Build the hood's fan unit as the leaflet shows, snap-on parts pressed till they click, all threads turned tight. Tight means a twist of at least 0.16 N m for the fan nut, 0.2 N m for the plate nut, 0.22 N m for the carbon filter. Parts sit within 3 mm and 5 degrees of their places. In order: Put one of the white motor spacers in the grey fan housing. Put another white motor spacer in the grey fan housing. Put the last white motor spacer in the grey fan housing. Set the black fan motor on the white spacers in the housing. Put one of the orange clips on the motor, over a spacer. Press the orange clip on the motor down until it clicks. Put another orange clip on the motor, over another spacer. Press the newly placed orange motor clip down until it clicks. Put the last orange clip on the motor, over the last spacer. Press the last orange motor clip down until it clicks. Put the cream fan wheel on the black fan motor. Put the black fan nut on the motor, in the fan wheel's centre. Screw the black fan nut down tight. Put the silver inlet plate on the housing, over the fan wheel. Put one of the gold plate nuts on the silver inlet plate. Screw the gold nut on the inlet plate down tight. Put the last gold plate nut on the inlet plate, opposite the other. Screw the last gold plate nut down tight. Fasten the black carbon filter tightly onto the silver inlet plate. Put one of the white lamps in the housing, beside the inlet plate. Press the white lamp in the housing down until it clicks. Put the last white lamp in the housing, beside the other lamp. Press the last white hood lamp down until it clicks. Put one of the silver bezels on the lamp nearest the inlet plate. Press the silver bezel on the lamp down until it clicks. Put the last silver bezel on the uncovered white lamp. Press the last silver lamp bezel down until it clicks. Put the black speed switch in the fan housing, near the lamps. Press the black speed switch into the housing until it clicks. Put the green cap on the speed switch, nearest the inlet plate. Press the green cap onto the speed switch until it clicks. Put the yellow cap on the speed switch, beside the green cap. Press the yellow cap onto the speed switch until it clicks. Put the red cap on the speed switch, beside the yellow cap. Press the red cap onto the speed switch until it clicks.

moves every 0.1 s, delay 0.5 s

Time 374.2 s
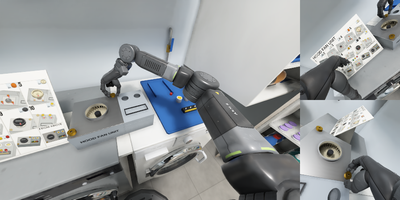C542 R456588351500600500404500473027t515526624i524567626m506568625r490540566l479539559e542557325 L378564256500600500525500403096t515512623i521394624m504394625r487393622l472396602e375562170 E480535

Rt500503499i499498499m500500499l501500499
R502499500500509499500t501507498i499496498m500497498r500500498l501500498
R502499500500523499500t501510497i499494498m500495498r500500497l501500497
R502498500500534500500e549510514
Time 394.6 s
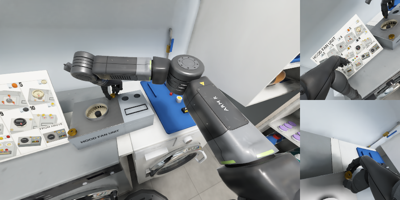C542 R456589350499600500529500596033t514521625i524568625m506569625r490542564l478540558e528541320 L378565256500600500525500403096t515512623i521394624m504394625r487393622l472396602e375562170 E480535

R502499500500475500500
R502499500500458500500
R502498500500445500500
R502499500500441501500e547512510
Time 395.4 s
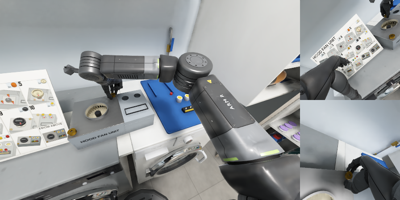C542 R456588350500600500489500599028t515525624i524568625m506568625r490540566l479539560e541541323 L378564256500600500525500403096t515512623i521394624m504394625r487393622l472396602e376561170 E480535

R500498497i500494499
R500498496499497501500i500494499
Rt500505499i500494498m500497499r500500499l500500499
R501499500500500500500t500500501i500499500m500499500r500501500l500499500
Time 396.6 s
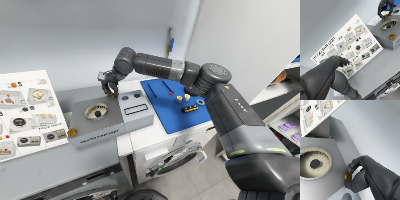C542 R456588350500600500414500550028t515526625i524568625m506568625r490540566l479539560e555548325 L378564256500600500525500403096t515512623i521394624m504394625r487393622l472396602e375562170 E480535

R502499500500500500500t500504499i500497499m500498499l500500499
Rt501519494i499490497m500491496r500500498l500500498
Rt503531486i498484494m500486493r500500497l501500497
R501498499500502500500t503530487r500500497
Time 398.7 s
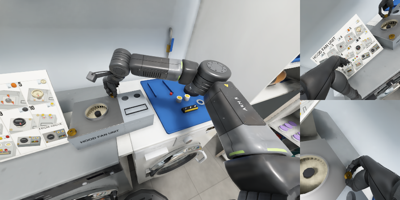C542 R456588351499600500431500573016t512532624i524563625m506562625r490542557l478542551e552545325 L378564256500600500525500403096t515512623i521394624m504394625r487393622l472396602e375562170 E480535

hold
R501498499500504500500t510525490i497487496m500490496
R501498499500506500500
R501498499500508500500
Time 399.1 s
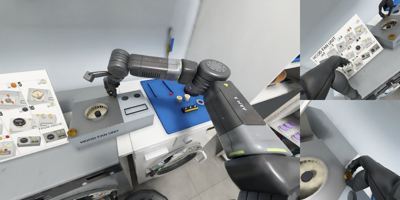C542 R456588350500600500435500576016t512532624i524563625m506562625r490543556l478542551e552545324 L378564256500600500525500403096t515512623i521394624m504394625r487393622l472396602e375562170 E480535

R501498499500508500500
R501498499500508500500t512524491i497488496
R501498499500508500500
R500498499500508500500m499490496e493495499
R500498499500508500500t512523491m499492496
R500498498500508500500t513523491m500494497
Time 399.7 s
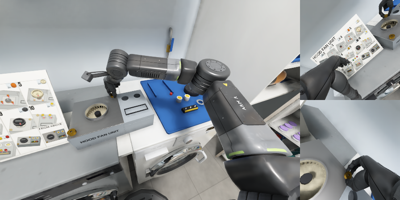C542 R456588350499600500441500581016t512532624i524563625m506563625r490543556l478542551e551544324 L378564256500600500525500403096t515512623i521394624m504394625r487393622l472396602e375562170 E480535

R500498498500508500500m500495498
R500498498500508500500
R500498499500507500500t514524491i498486495
R500498499500505500500
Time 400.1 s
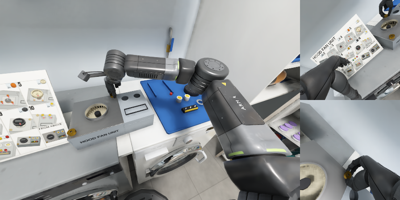C542 R457588350499600500449500586015t512532624i524564626m506560624r490543556l478542551e549542324 L378564255500600500525500403096t515512623i521394624m504394625r487393622l472396602e375562170 E480535

hold
hold
R499498499t512517494i497489496m500497498
Rt504506499i499496499m500499500
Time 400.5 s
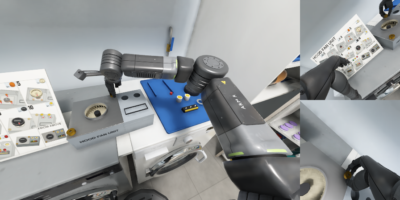C543 R457588350500600500458500591015t511533624i524565626m505560624r490543556l478542551e547541323 L378564255500600500525500403096t515512623i521394624m504394625r487393622l472396602e375561170 E480535

Rt500499500i500501500m500501500
Rt501499500i500502500m500501500
Rt502499500i500502500m500502500
Rt502499500i500503500m500502500
Rt502495500i500504500m500505500r500499501l500499501
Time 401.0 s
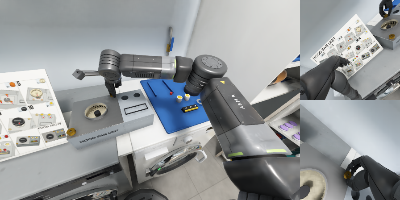C543 R457588350500600500460500592015t511532624i525564625m505560624r490543556l478542551e546541323 L378564255500600500525500403096t515512623i521394624m504394625r487393622l472396602e375561170 E480535

Rt504495500i499502500m501506501r500497503
Ri499500500m501507501r500498506l501498505
Rt502499500i499499500m501502501l501499504
R502499500500499500500r500500503l501498504
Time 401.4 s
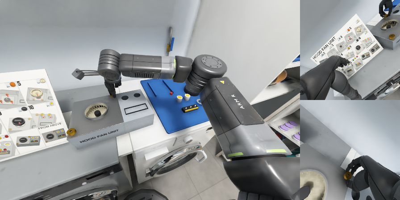C542 R456587350500600500461500592021t511529624i525567625m505563624r490543556l478542551e546541323 L378564255500600500525500403096t515512623i521394624m504394625r487393622l472396602e375561170 E480535

R502499499500493500500r500500502l501499503
R501499499500485500500r500500502
R501499499500479500500r500500502l500500502e512505502
R502499500500479500500r500500502
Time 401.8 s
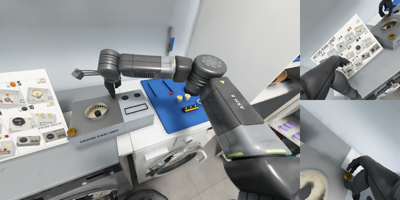C542 R456587350500600500461500592030t514525624i524569625m506570625r490540561l479540555e546541323 L378564255500600500525500403096t515512623i521394624m504394625r487393622l472396602e375561170 E480535

R502499500500485501500r500500502
Rl500501501
hold
hold
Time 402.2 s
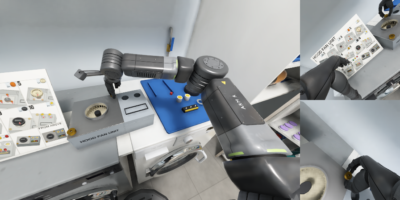C542 R456588350500600500446500584029t514525624i524568625m507569625r490540564l479538558e549543324 L378564255500600500525500403096t515512623i521394624m504394625r487393622l472396602e375561170 E480535

hold
R500499499t501502500i500497500m500497500
Rt501504500i500495500m500495500
Ri500495500m500495500
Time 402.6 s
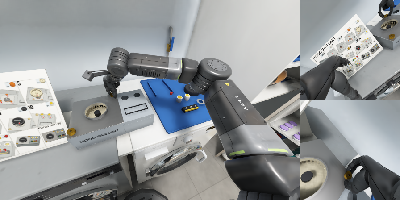C543 R456588350499600500436500577029t514525624i524568625m507569625r490540566l479539559e552544324 L378564255500600500525500403096t515512623i521394624m504394625r487393622l472396602e375561170 E480535

Rt500504500i500495500m500495500
Rt500501500m500499500
Rt501513496i499493498m499493497r500500499l500500499
Rt503528489i497487494m499486493r500500497l500500497
R502499499500503500500t504538482i497481492m499481490l501500497
R502498499500506500500t503529488i498485494m499485493r500500497
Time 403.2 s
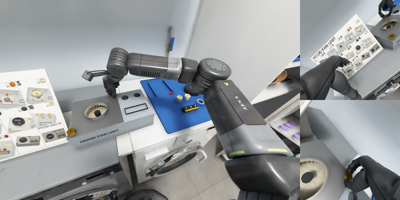C543 R456588350499600500436500577021t515528624i524563626m507564626r490540566l479539560e552544324 L378564255500600500525500403096t515512623i521394624m504394625r487393622l472396602e375561170 E480535

R502498499500507500500t501524491i498488496m499487495r500500497l501501498
R502498500500507500500t502527489i497486495m499485493l501501498
R502498500500507500500t501525490i497487496m500486494r500500497l500500498
R502498500500508500500t502529487i497486494m500484492l500500498
R502498500500508500500t503532485i497484493m500482491r500501497l500500498e494493498
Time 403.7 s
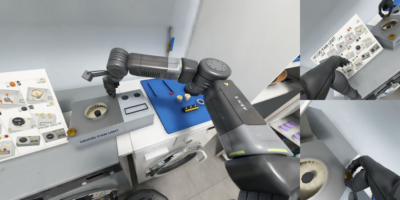C543 R456588350499600500438500578016t516532623i525561625m506563625r490540563l479539557e551544324 L378564255500600500525500403096t515512623i521394624m504394625r487393622l472396602e375561170 E480535

R503498500500508500500l500501498
R503498500500508500500t504533485l500501498
R503498500500508500500t504532485i496485494m499481491r500501499
R503498500500508500500t505531486i496486494m499481491l500501499
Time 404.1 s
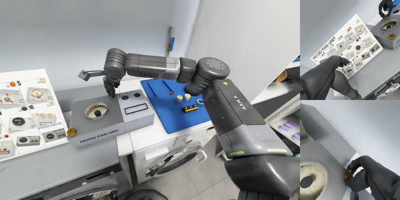C543 R456588350499600500445500583016t515532623i524561625m505563625r490540560l479540554e550543324 L378564255500600500525500403096t515512623i521394624m504394625r487393622l472396602e375561170 E480535

R503498500500508500500t505530487i496487495m499482491r499501499
R503498500500508500500
R504498500500508500500t506529487r499501499
R504498501
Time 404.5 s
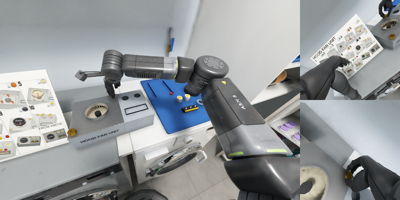C542 R456588350499600500454500589015t514532623i525560624m506564625r490541557l479541552e548542324 L378564256500600500525500403096t515512623i521394624m504394625r487393622l472396602e376561170 E480535

hold
Rt508530487i498486495m499480491
hold
hold
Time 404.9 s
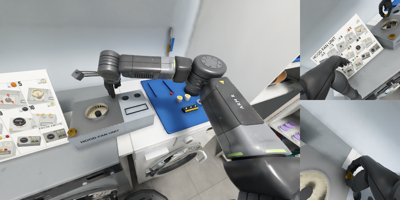C542 R456588350499600500462500593016t512532623i523560624m506565625r490542556l478542551e546541323 L379564256500600500525500403096t515512623i521394624m504394625r487393622l472396602e376561170 E480535

R504498501500504499500
R503498500500507499500t506529487m502483491
R503499500500509500500t505527488i497486494m502484492
R503499500500508500500t505526490i497487495m502485493
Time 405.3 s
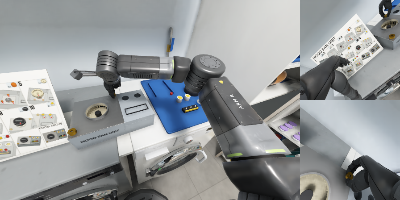C542 R456588350499600500465500594015t513532623i523560625m504565625r489542556l478542551e546541323 L379564256500600500525500403096t515512623i521394624m504394625r487393622l472396602e376561170 E480535

R503498500500508500500t505525490
R503498500500508500500i497487495
R503499500500508500500t506524490i497488495m500485493
R503499500500508500500m499486493
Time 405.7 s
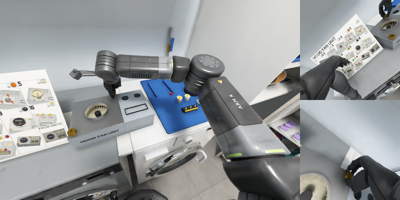C542 R456588350500600500470500595015t514532623i524560625m504563625r489542556l478542551e544541323 L378564256500600500525500403096t515512623i521394624m504394625r487393622l472396602e375561170 E480535

R503499499500508499500t506523491
R503498500500508499500t507525490i497487495m499484493
R503498500500508500500t508528488i497485494m500483492
R503498500500508500500t509529488m500482492
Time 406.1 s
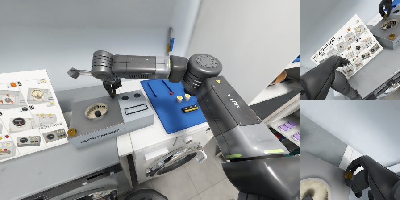C542 R456588350499600500479500598016t513532623i524561625m506563625r489542556l478542551e542540323 L378564256500600500525500403096t515512623i521394624m504394625r487393622l472396602e376561170 E480535

R503498500500506500500i496485494
Rt510528488
hold
hold
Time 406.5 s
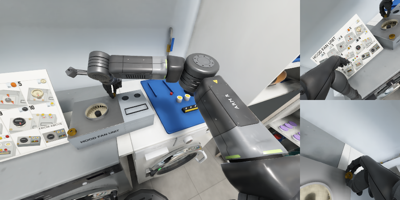C542 R456588350500600500489500599015t512532623i525561625m505563625r489542556l478542551e539540322 L378564256500600500525500403096t515512623i521394624m504394625r487393622l472396602e376561170 E480535

R504498500500504500500t512527488m500483492
R504499500500506500500
R503499500500508500500e493495497
R504498500500509500500
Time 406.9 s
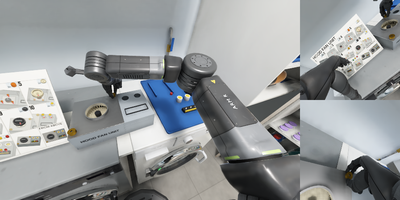C542 R456588350499600500494500600015t511533623i525560625m505564625r489542556l478542551e538540322 L379564256500600500525500403096t515512623i521394624m504394625r487393622l472396602e376561170 E480535

R504498500500509500500
R504499500500509499500t513528488
R504499500500509499500
R504499500500509500500
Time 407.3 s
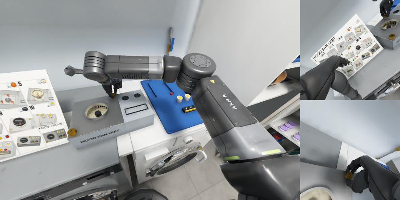C542 R456588350499600500499500600015t511533623i525560625m504564625r489542556l478542551e537540321 L379564256500600500525500403096t515512623i521394624m504394625r487393622l472396602e376561170 E480535

R504499500500509500500
R504499500500509500500
R504499500500509499500t514527488
R504499500499509500500
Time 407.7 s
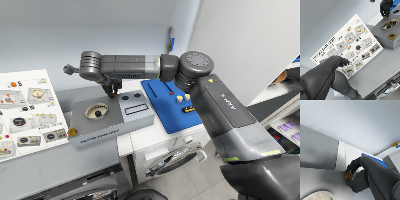C542 R456588350500600501509500600015t511533623i525560625m504564625r489542556l478542551e534539321 L379564256500600500525500403096t515512623i521394624m504394625r487393622l472396602e376561170 E480535

R504499500499507500500
hold
Rt516528488i496485494
hold
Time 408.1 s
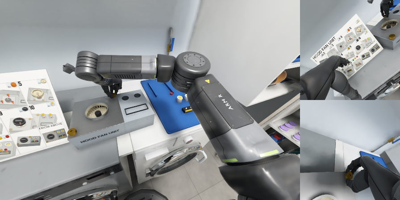C542 R456588350499600501518499598015t511532623i525560625m504564625r489542556l478542551e532539320 L379564256500600500525500403096t515512623i521394624m504394625r487393622l472396602e376561170 E480535

hold
R505499499500504499500t503526489i496483493m501479490
R506498496500506499500t490513495i497489496m501484494
R503498493500507500500t489506498m500489495
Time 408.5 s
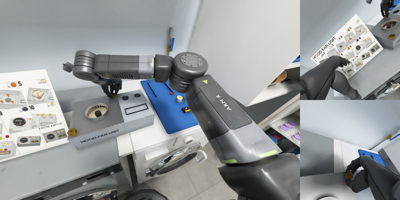C542 R456588350499600500523500597015t511532623i525560624m504564625r489542556l478542551e531539320 L379564256500600500525500403096t515512623i521394624m504394625r487393622l472396602e376561170 E480535

R502499493499508500500t488501501i499491498m499491497
R502499493499508499500t488495503i500494498m499494498r500501499
R502500493499507499500t487491505i500496499m499495499
R502500492499507499500t487489505i500497499m499497499
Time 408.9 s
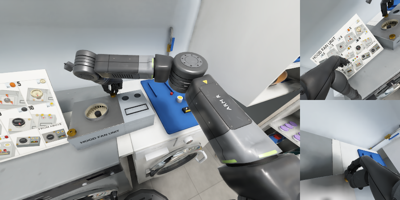C543 R456588351499600501527499596000t530552616i523556624m507557623r489542556l478542551e530539318 L379564255500600500525500403096t515512623i521394624m504394625r487393622l472396602e376561169 E480535

R502501493499507500500t487487506i500498500m500497499
R502501493499507500500t487486506i500499500m500497499r500500501l500500501
R502502493499507500500t486485506m500498499r500499503l501499502
R502502493498507499500t486485506i500499500r500499504l501499503
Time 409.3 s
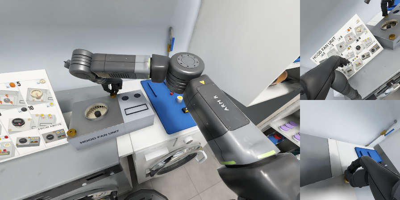C543 R456587351499600501537499593000t529552617i523556624m506558625r490543556l478542551e527539318 L379564255500600500525500403096t515512623i521394624m504394625r487393622l472396602e376562169 E480535

R502503493498506499500t486484506i500499500r500499504l501499503
Rt486484505i500499499r500499503l500499503
R503503494499501499500i500499499r500499502
Rm500497498r500499502l500499502
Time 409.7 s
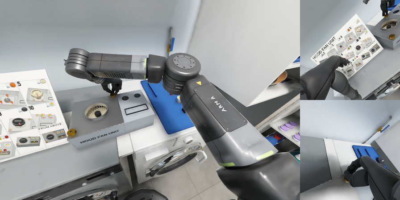C543 R456587351499600502546499589000t529550618i524557625m506560626r490543557l478542552e524539317 L379564255500600500525500403096t515512623i521394624m504394625r487393622l472396602e376562169 E480535

Rm500497499
Rt486485506r500500502
Rt488484506i500501500m500498499l501500501
Rt487481506i500505501m500502499r500500502l501500502
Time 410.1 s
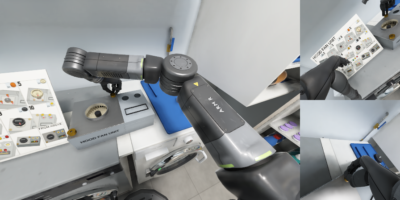C543 R456587351499600502552499585000t529548619i524558625m506561626r490541562l478540556e523540316 L379564255500600500525500403096t515512623i521394624m504394625r487393622l472396602e376561169 E480535

Rt487478505i500509500m500507499r500500502
R502504494t487477505i500509500m500508499l500500502
Rt484475505r500500501
Rt482475505i500503500
Rt487486501
Rt499500500
Rt503506500
